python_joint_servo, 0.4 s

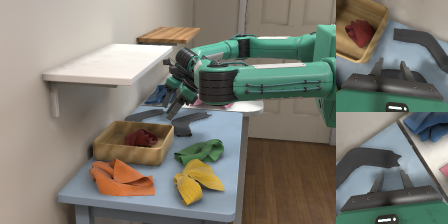R joints 84 32 -88 93 -118 86 -96, 694 -159 853, 36 -13 -92, -37 -93 -1, 48. L joints 88 21 -94 101 52 -89 96, 651 41 871, 55 14 -82, 23 -97 0, 49. Torso joints 530. Base. Camera 376 1408 1328, 19 -93 -31, -98 -21 1
right.servo_j([1.465, 0.560, -1.531, 1.625, -2.053, 1.496, -1.681])
right.gripper.move(0.048)
left.servo_j([1.538, 0.363, -1.648, 1.765, 0.915, -1.546, 1.673])
left.gripper.move(0.049)
torso.move(0.530)
base.move(0.000, 0.000, 0.000)

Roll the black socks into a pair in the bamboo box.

right.servo_j([1.449, 0.520, -1.539, 1.513, -2.065, 1.446, -1.738])
left.servo_j([1.510, 0.275, -1.666, 1.528, 0.888, -1.446, 1.601])
torso.move(0.533)
